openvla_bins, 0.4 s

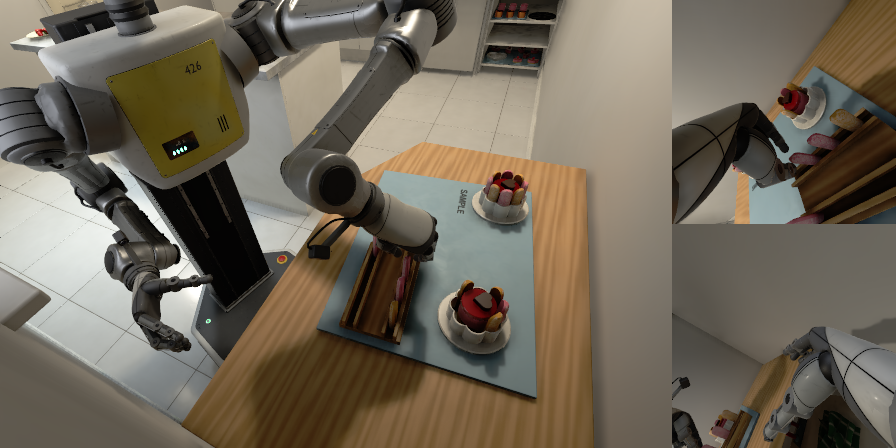R -262 149 605, 99 0 -17, -11 76 -64, 104, tips 9 -10 133, 25 112 135, 7 113 135, -11 113 131. L 125 53 582, 20 37 91, -94 -17 28, 9, tips 16 -32 134, 17 -68 136, 7 -47 80, -11 -44 71. Base. Camera 1420, -9 -69 -72

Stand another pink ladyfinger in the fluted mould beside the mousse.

128 128 128 128 128 128 255 128 128 128 128 128 128 128 128 128 128 128 128 128 131 131 128 128 128 22 128 127 128 128 129 128 128 128 128 128 128 128 128 128 128
